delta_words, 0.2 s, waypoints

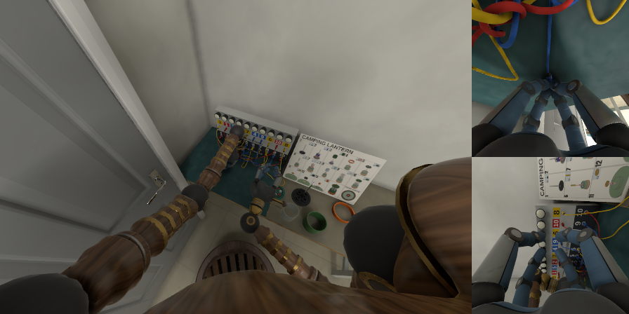R 180 689 410, 44 0 90, -64 71 31, 36, tips 0 -28 179, 28 0 178, 0 28 179, -28 0 179. L -84 878 548, -32 93 -20, 93 26 -26, 0, tips 0 10 180, 12 -3 181, 0 -8 180, -9 1 179. Base. Head -10 54. Camera 904, 0 81 58, 100 0 0

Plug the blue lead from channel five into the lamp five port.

R right 0 tipaway 0 open 1i500500500m500500500r500500500 L right 1 up 1 near 1 tipaway 0t500466474i451503456m500547458r545499460 E500500
